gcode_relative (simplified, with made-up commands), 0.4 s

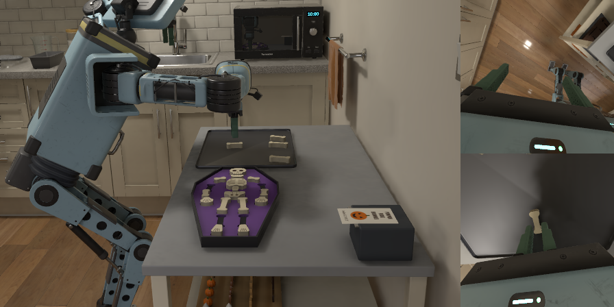R 462 -177 57, 0 -1 -100, -22 -98 1, 18. L 377 441 321, 0 0 -100, 0 -100 0, 110. Base. Camera -89 -1840 555, 29 91 -31, 95 -31 -3

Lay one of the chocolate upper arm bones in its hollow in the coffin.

T1 G91 G1 X0.6 Y2.4 Z-2.7 A-0.1 B0.1 C-1.1 S18.1
